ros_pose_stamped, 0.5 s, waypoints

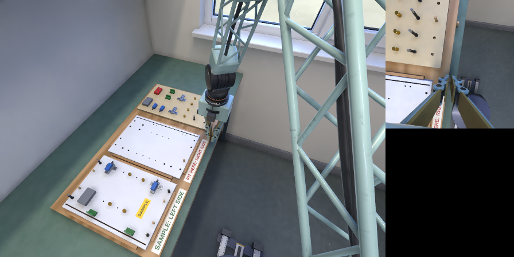R 576 355 42, 0 0 -100, 0 -100 0, 6. Camera 51 239 750, 59 24 -78, 38 -93 0
pose: {position: {x: 0.5755, y: 0.3548, z: 0.0416}, orientation: {x: -1.000, y: 0.001, z: -0.001, w: 0.001}}
gripper: {position: 0.0060}

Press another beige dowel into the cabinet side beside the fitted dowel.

pose: {position: {x: 0.5740, y: 0.3564, z: 0.0658}, orientation: {x: -1.000, y: 0.001, z: -0.001, w: 0.001}}
gripper: {position: 0.0000}
